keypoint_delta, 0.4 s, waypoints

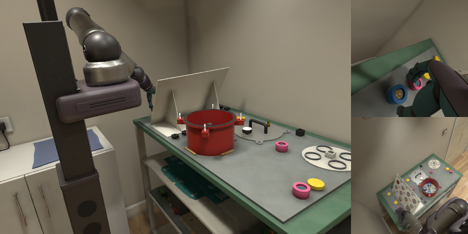R -139 391 1308, 9 99 -6, 57 0 82, 58, tips 15 10 124, 24 83 125, 6 83 126, -10 40 66, -21 39 59. Base. Camera 471, -3 33 94, 100 8 0

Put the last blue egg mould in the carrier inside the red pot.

R500503500503499504498499497t500503500i500498500m500497500r500500500l500500500 B500500500
